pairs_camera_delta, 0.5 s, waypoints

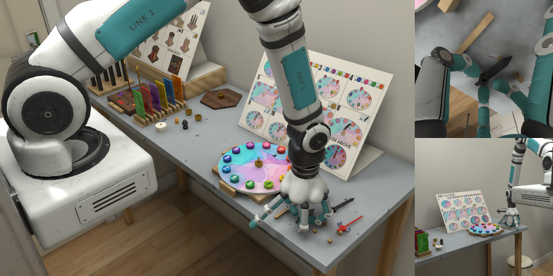R 225 197 960, 7 83 55, 49 45 -75, 26, tips 0 -21 132, 110 -36 131, 12 17 133, -13 17 133, -113 -37 129. Base. Camera 721, -7 -83 -55

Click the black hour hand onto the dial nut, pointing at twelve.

position x=+0 y=+0 z=+1 grip=-15 thumb thumb_x=+0 thumb_y=+9 thumb_z=+0 index index_x=+2 index_y=-1 index_z=-2 middle middle_x=-5 middle_y=-7 middle_z=-1 ring ring_x=+5 ring_y=-7 ring_z=-1 little little_x=+0 little_y=+0 little_z=+0
